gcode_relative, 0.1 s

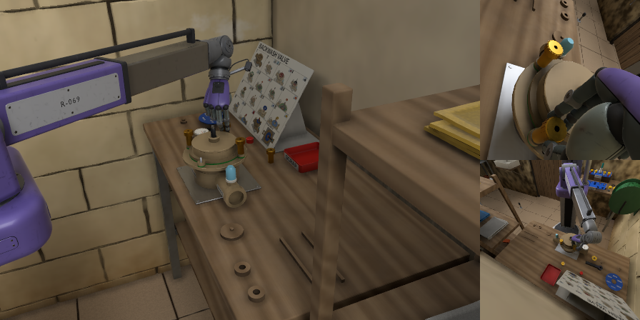R 712 202 144, 6 7 -100, -64 -76 -9, 18, tips 14 30 121, 24 64 123, 6 60 123, -7 29 64, -17 31 56. Base. Camera 89 -831 694, 48 73 -49, 83 -56 -4

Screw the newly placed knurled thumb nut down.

G91 G1 X0.0 Y0.0 Z0.0 A0.0 B0.0 C0.0 S3.6
M100 (thumb) -2.6 -11.1 3.6
M100 (index) 2.5 11.0 2.5
M100 (middle) 0.2 7.7 2.8
M100 (ring) 0.3 -0.1 1.2
